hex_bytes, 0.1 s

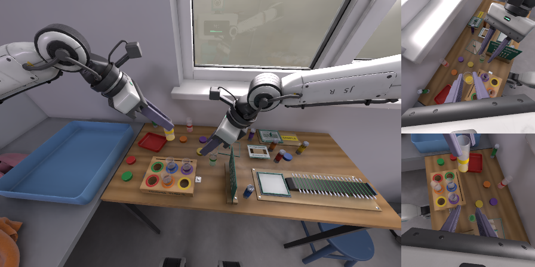R 24 361 306, -41 89 19, 43 0 90, 45. L -109 274 331, 46 85 26, 49 1 -87, 29. Base. Camera 490, 0 70 72, 100 0 0

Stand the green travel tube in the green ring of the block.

7B18497FE8457F07509F07D39328277C27FE89CCCD800800800
